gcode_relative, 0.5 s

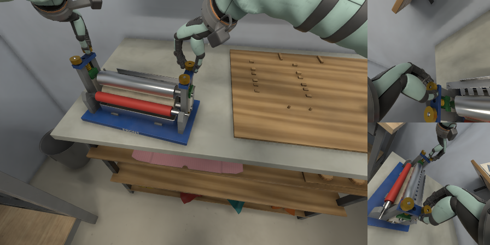R 582 -11 176, 6 -1 -100, 62 78 3, 20, tips 12 22 105, 18 53 106, 4 56 106. L 660 253 177, 1 1 -100, -93 -36 -1, 18, tips 13 -25 104, 17 -55 105, 3 -55 105. Base. Head 0 34. Camera 234 1 400, 62 0 -78, 0 -100 0

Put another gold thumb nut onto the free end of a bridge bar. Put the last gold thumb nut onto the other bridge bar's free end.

T1 G91 G1 X1.7 Y1.9 Z0.2 A-0.1 B0.3 C-56.4 S15.9
T1 M100 (thumb) -0.2 1.7 0.1
T2 G91 G1 X-1.5 Y1.3 Z-0.4 A0.0 B0.2 C-56.3 S3.6
T2 M100 (thumb) -0.6 4.3 0.2
T2 M100 (index) 0.2 -2.8 0.0
T2 M100 (middle) 0.6 -1.3 0.2
